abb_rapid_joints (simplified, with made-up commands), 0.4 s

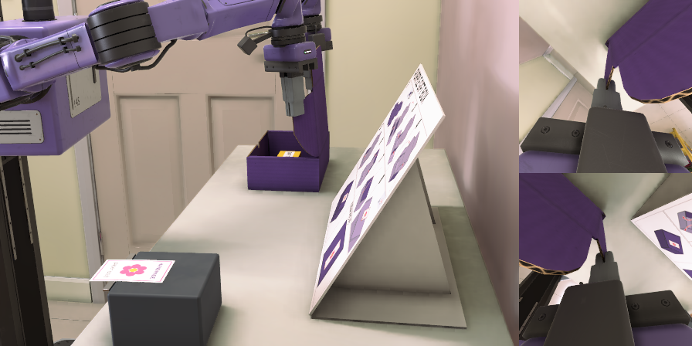R joints 107 29 85 80 -42 -114 45, 573 -121 956, 8 -1 -100, 69 -72 7, 2. L joints 111 29 77 71 -40 -108 16, 611 160 956, 9 -1 -100, -86 -51 -7, 2. Torso joints 630. Base. Camera 591 -1302 1198, -7 95 -30, 100 7 -3
T_ROB_R: MoveAbsJ [107.2,29.0,85.0,80.4,-42.1,-114.3,44.8], v10, fine, tool0;
T_ROB_R: g_MoveTo 1.5;
T_ROB_L: MoveAbsJ [111.1,28.6,76.7,71.2,-39.7,-108.4,16.4], v10, fine, tool0;
T_ROB_L: g_MoveTo 1.5;
Set_torso [629.7];
Set_base [0.0,0.0,0.0];

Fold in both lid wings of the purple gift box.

T_ROB_R: MoveAbsJ [111.3,30.4,80.2,87.2,-43.9,-108.0,65.6], v80, fine, tool0;
T_ROB_R: g_MoveTo 0.5;
T_ROB_L: MoveAbsJ [115.6,30.5,71.7,80.3,-41.6,-100.5,37.8], v100, fine, tool0;
T_ROB_L: g_MoveTo 0.0;
